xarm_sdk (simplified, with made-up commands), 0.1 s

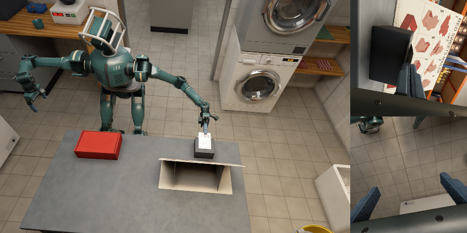R 328 -406 168, 0 0 -100, 100 -1 0, 110. L 398 659 84, 99 0 -10, 10 -1 99, 0. Base. Camera 1214 465 1194, -64 -1 -76, -6 100 4
right.set_servo_cartesian([327.8, -405.7, 167.7, 180.0, -0.2, 89.6])
right.set_gripper_position(850)
left.set_servo_cartesian([397.5, 659.2, 83.8, 95.9, -0.3, 90.1])
left.set_gripper_position(2)
base.move(0.0, 0.0, 0.0)

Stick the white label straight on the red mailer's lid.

right.set_servo_cartesian([347.2, -389.9, 165.7, 180.0, -0.2, 89.6])
right.set_gripper_position(541)
left.set_servo_cartesian([397.5, 659.2, 94.8, 96.0, -0.5, 90.2])
left.set_gripper_position(3)
base.move(0.1, -0.1, 0.0)
